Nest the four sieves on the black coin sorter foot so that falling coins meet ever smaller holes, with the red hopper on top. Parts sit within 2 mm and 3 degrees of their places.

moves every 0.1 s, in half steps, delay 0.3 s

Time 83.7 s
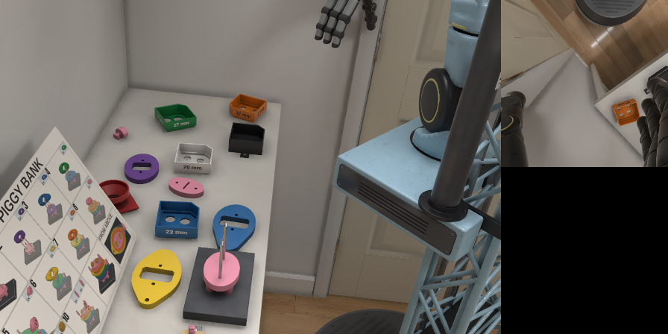C534 R581644634500600500425500433152t500408676i530590678m500590678r470590678e617513543

hold
R500488500
R500472500
R484472498502508501500t500503500i500497500m500497500r500497500
R458492493502520501500t500507500i500493500m500493500r500493500
R429526491503532503500t500510500i500490500m500490500r500490500
R410556491505544504500t500511500i500489500m500489500r500489500
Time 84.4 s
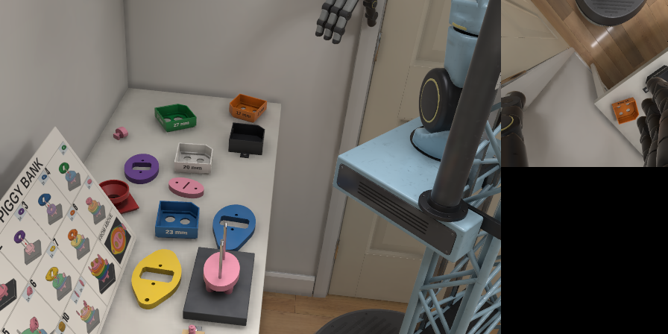C534 R580640634500600501424500435152t500408676i530590678m500590678r470590678e617513540

R402574490507548505500t500509499i500490499m500490499r500490499
R400580489508548503500t500508499i500490499m500490499r500490499
R401582492508546503500t500506500i500490500m500490500r500490500
R404584495508546503500t500506500i500495500m500495500r500495500
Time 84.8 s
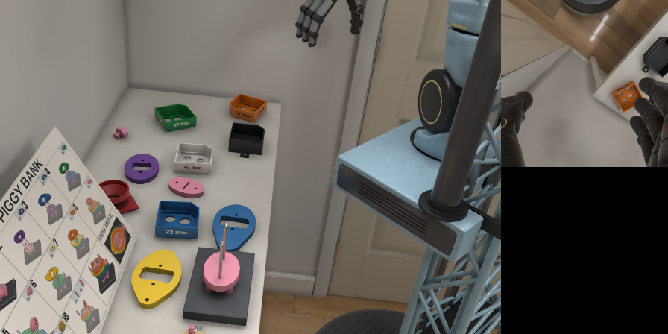C534 R563649632499600504408500460132t500420676i530576679m500576679r470576679e613515548

R407584498508544503500t500507500i500494500m500494500r500494500
R408584501508544503500i500499500m500499500r500499500
R409584503508542501500t500502500i500496500m500496500r500496500
R412588508508542501500t500498499i500499500m500499500r500499500
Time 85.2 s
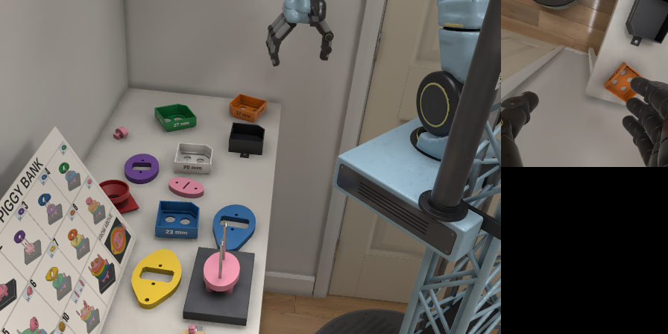C534 R545664631500600508401501489118t500426676i530568678m500568678r470568678e604519558

R415588516508542501500t500501500
R424584528508538501500t500502500i500498500m500498500r500498500
R436576536507532498500t500511501i500494501m500494501r500494501
R460554539504520499500t500502500i500499500m500499500r500499500
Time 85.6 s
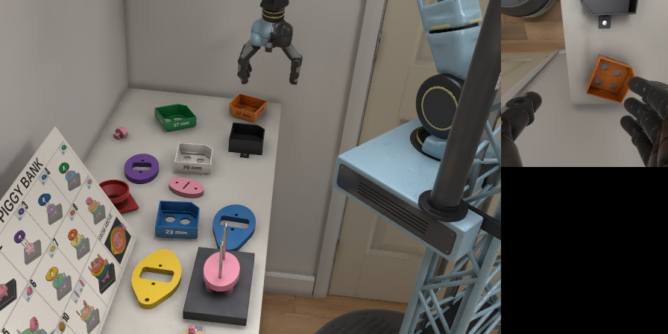C534 R524685633504599513403501525113t500429676i530565678m500565678r470565678e579531572

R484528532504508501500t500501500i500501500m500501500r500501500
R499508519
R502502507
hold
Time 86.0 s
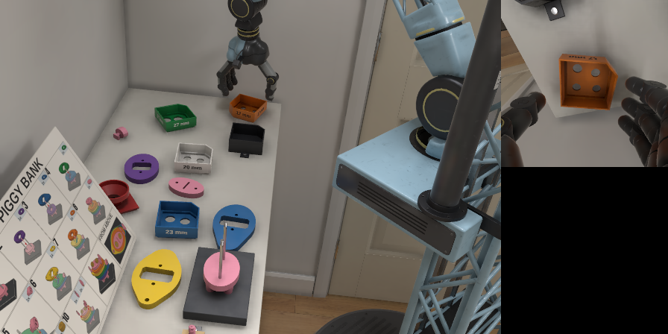C534 R515696640507599514408501540104t500435677i530562678m500562678r470562678e566540577

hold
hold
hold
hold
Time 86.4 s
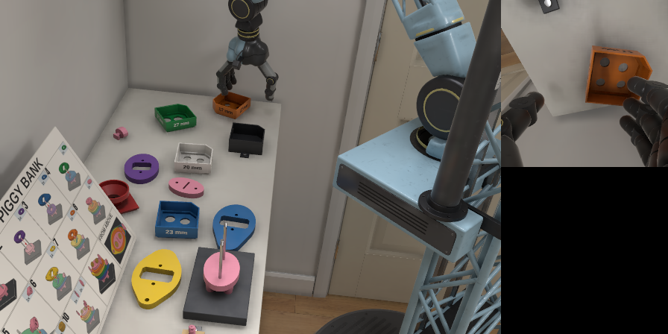C534 R515697641507599515408500540108t500433676i530564678m500564678r470564678e565541578

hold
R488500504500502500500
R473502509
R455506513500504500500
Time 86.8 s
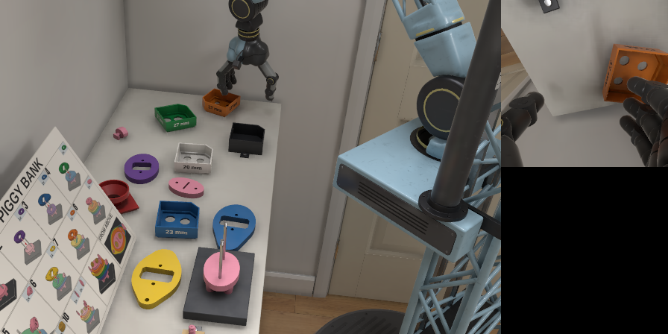C534 R515697641507599515408500540108t500433676i530564678m500564678r470564678e565541578

R443508516500504500500
R438508518500504500500
R445512516500504500500
R464524512
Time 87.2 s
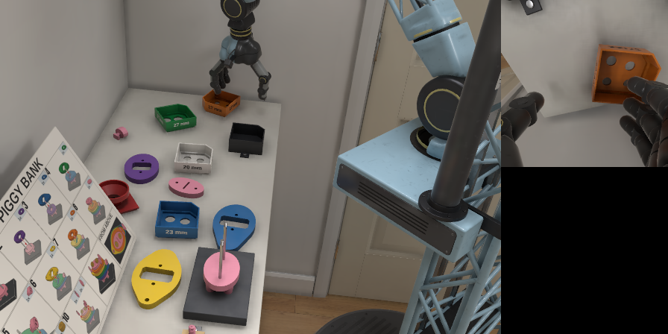C534 R508697643507599515409500542108t500433676i530564678m500564678r470564678e562544579

R481536506
R492540504502500501500
R497536501t500502499m500498500r500498500
R500528500t500505499m500499500r500495500
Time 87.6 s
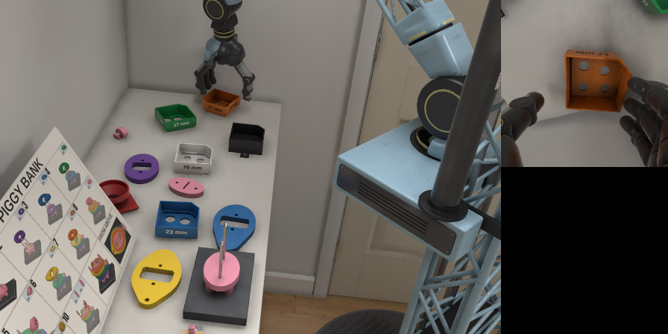C534 R498702646508599515410500544108t500433676i530564678m500564678r470564678e554552583

R501516498t500509500m500499500r500491500
R503508499t500511500m500501500r500489500
Rr500489500
Rt500507500r500495500
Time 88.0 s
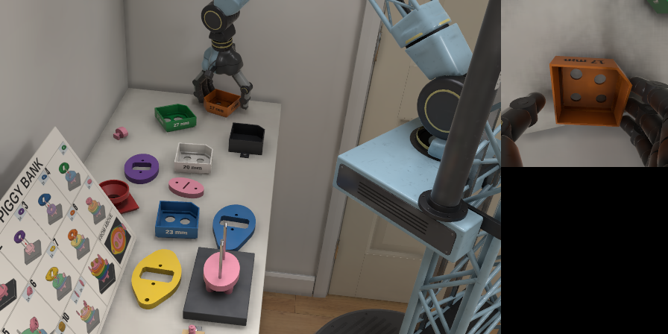C534 R497708646508599515410500544103t500437676i530565678m500563678r470560678e551555584

R500498500t500493500m500499500r500499500
Rt500501500i500495500m500495500r500496500
Rt500511500i500491501m500491501r500492500
Rt500522498i500486500m500486500r500487499
hold
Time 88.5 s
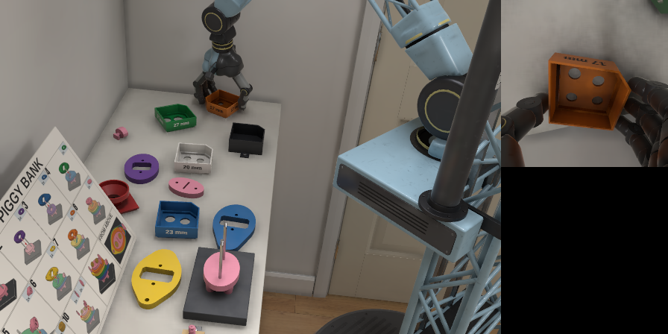C534 R498709646508599515410500544099t500441676i530565678m500563678r470553678e551555584

Rt500520498i500487500m500490500r500484499
Rt500521497i500486499m500489499r500482498
hold
Rt500522497
R500496500
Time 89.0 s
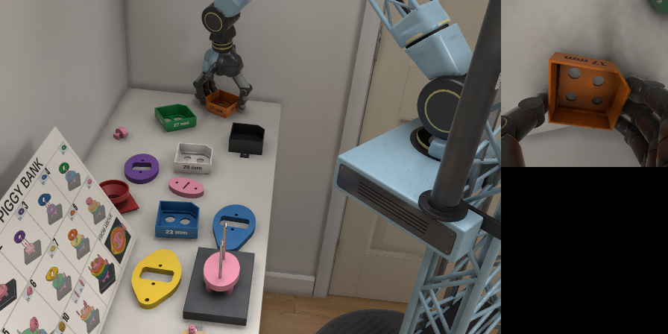C534 R498709646507599515410500544088t500444676i530559678m500555678r470551678e551555584

R500480500500502500500
R501462496500506500500
R506452483500522500500
R508450471500540500500
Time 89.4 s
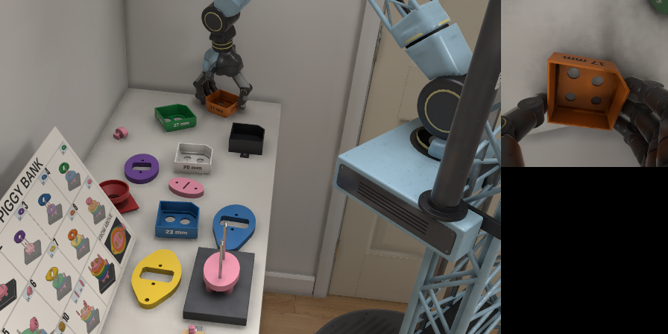C534 R497707646508599515410500544087t500444676i530558678m500554678r470550678e552554584

R509458463500552500500
R512468462500556500500
R514478462498556499500
R512482462498554499500
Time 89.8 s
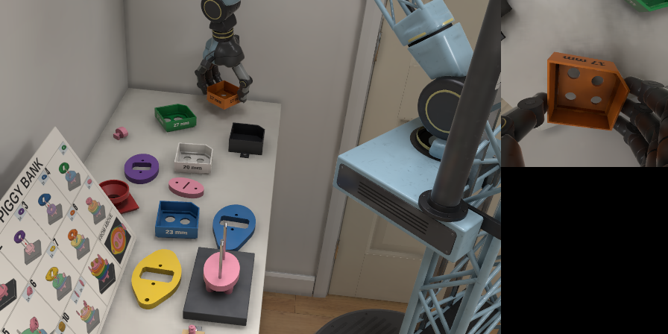C534 R499697641511599513424499565087t500444676i530558678m500554678r470550678e553548576

R512486462499554497500
R514488461501554498500
R514488462500554500500
R514488462500554500500
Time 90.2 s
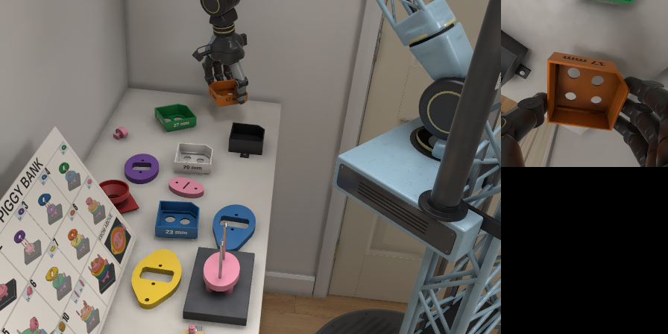C534 R502693633515599508457500590087t500444676i530558678m500554678r470550678e552545569

R512490462498554499500
R512494462498554499500
R514494462500554500500
R514494462500554500500
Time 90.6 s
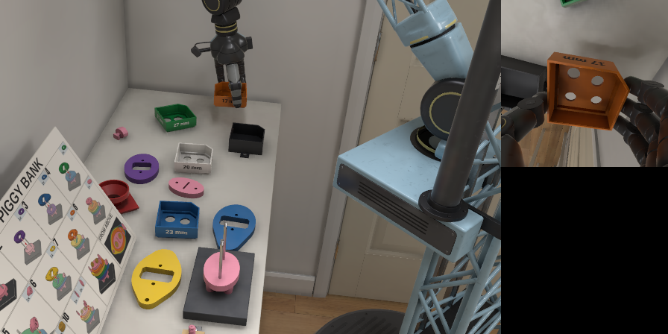C534 R504692625516599502490499600087t500444676i530558678m500554678r470550678e551543565

R512494460498554499500
R514494462498554499500
R514496462500554500500
R514498462500556500500
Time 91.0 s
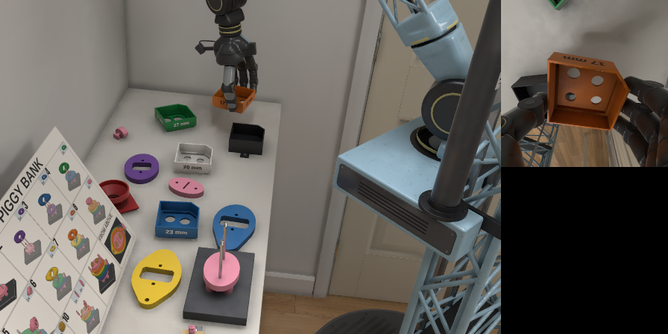C534 R507690617516599495530500595087t500444676i530558678m500554678r470550678e551541560

R514498461498554499500
R514498462498554499500
R514498461500554500500
R514500461500554500500
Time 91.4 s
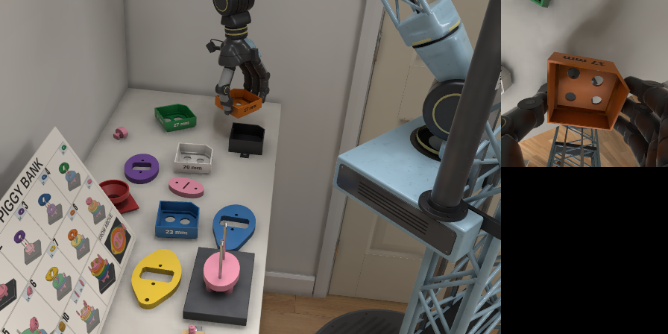C534 R510690609513599489566500575087t500444676i530558678m500554678r470550678e552539555

R514502461500554500500
R514504462500554500500
R513506464500550500500
R512506468498544499500
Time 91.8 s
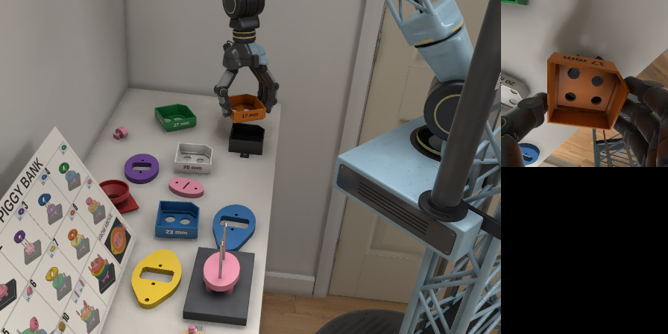C534 R513690600507599485590500544087t500444676i530558678m500554678r470550678e554536550

R510508478498532499500
R505508485500520500500
R503506492
R501502498500502500500
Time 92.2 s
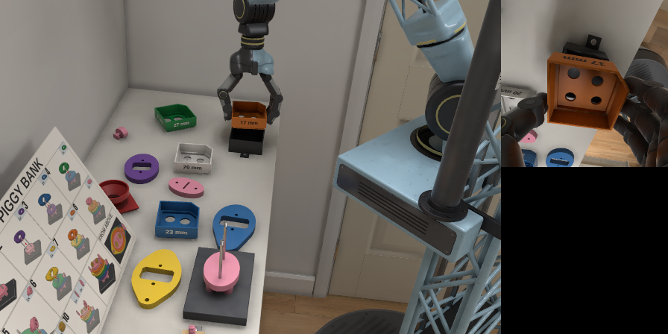C534 R515691593501598483600500507087t500444676i530558678m500554678r470550678e556533546

hold
hold
hold
R503504499
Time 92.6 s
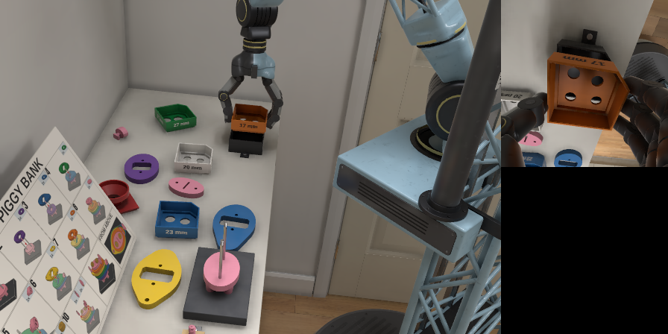C534 R515692592501598483600500503087t500444676i530558678m500554678r470550678e556533545

R503508497
R504510495
R504508495
R504508495
R504508495
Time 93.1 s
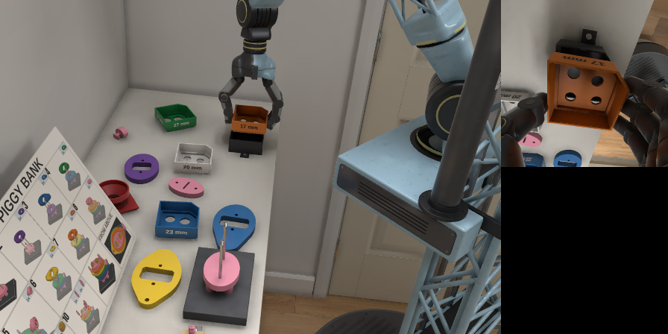C534 R516694592501599483600500504087t500444676i530558678m500554678r470550678e555534546

R504510495
R504510495
R504510495499500502500
R504508495
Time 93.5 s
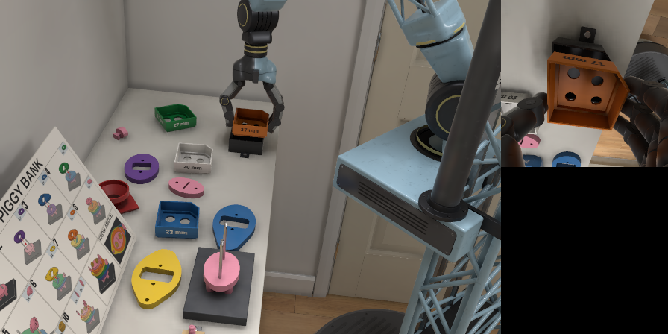C534 R517695591501598483600500504087t500444676i530558678m500554678r470550678e555534546

R503508497
R503510497
R504510495
R503510497
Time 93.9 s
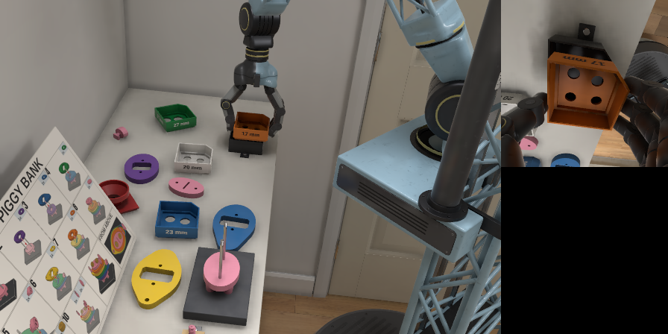C534 R517697590500598482600501504087t500444676i530558678m500554678r470550678e554534547

R501512498
R501516498498500499500i500489500m500492500r500484499
R500500500500500500500
R500500500500500500500t500523498i500488500m500490500r500485499
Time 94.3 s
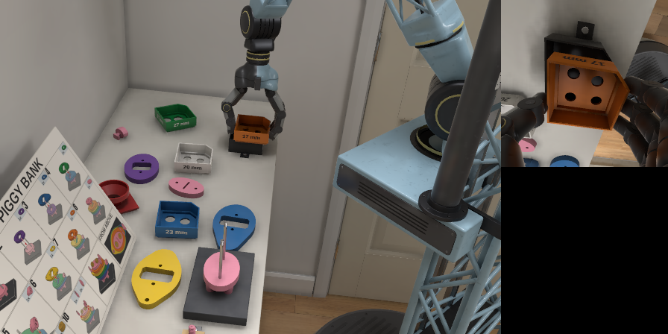C534 R518699589500598483600501504087t500443676i530557678m500554678r470550678e554535548

hold
hold
hold
hold
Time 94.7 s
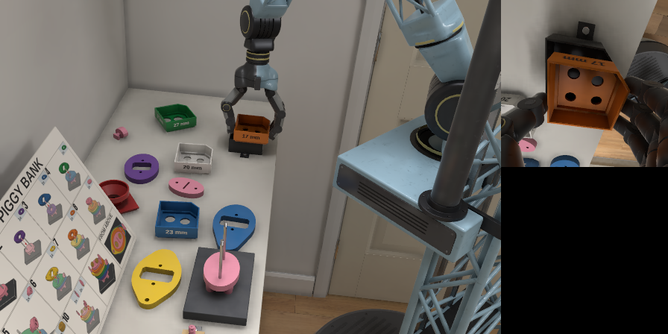C534 R518699589500598482600501504087t500444675i530558678m500554678r470550678e554535548

R501500498
R501496498
R501494498
R499492504
R495494507
R492496510
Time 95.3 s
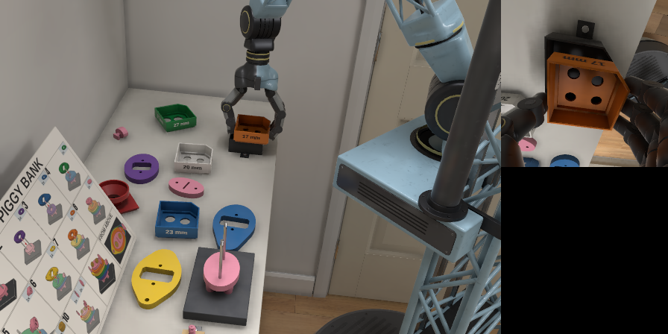C534 R518699589500598482600501504087t500444675i530558678m500554678r470550678e554535547

R492498510
R492498510498500499500
R493500508
R493504508
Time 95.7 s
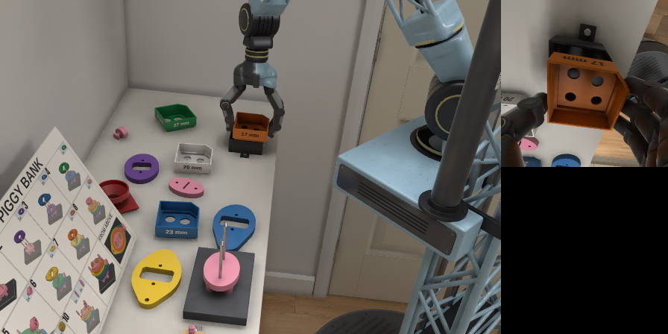C534 R516698590500598482600501504087t500444675i530558678m500554678r470550678e554535548

R494506506
R496508505
R499510502
R500510500
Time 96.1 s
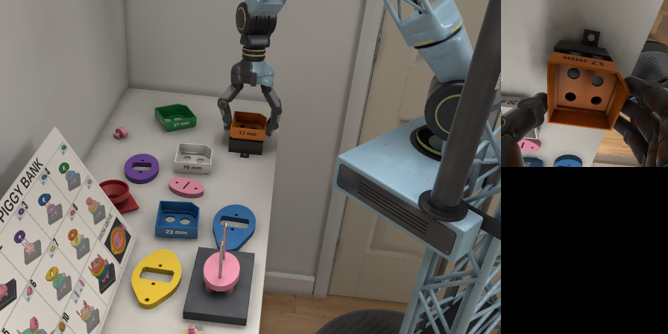C534 R515698592500598481600500504087t500444675i530558678m500554678r470550678e553536549

R501510498
R501508498
hold
hold
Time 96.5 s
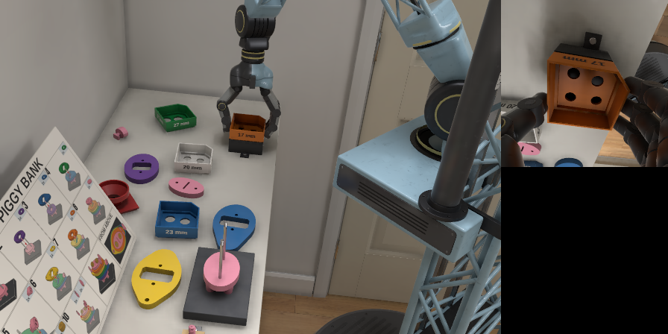C534 R515701592500598481600501503087t500444675i530558678m500554678r470550678e551538550

Rt500515499i500492500m500494500r500490499
R500500500t500503500i500498500m500498500r500498500
Rt500499500i500501500m500501500r500501500
hold
Rt500499500i500501500m500501500r500501500
Ri500501500m500501500r500501500
Rt500497500i500504500m500504500r500504500
Rt500493500i500507500m500507500r500510500
Rt500490500i500508500m500508500r500512500
R500488500t500493500i500505500
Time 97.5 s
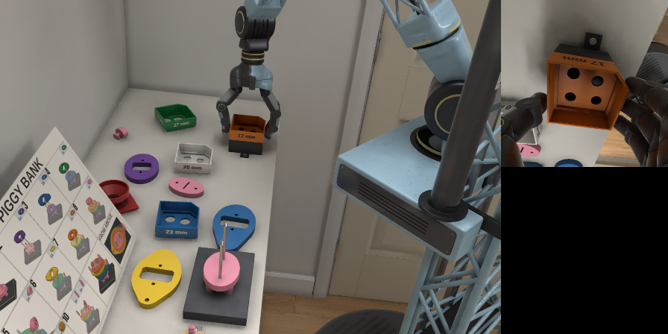C534 R515701592500598481600501504093t500441675i530560678m500557678r470553678e551538550

R500472500t500497500i500501500
R492450493503500499500i500498500
R479432482504502499500
R458436463506502500500
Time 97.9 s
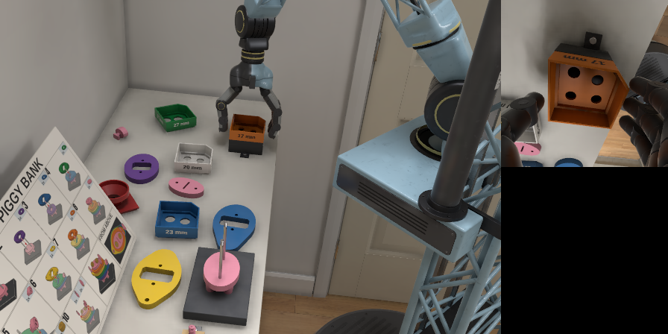C534 R515698592500598481600501504108t500433675i530567678m500564678r470564678e552536549

R438454448511502500500
R426480439511502498500
R422496433513502498500
R423510436513502500500
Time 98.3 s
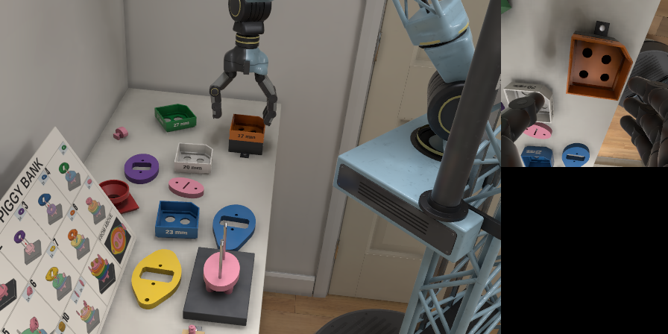C534 R507686585500599486600501502107t500434676i530565678m500564678r470565678e557531537

R425522437513502500500
R433536444510502502500
R443546452508502501500
R464542470506502502500
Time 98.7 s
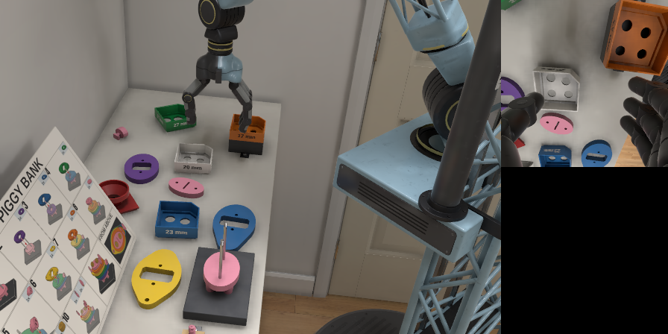C534 R491687572501600495600499500108t500434676i530565678m500564678r470565678e551533525

R482532485
R498518495
R502506501
hold
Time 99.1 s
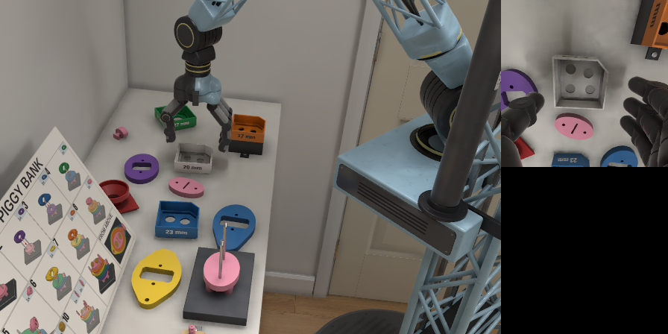C534 R482696564500600500600500499108t500434676i530565678m500564678r470565678e543539519

hold
R498520499
R496538499
R496550499
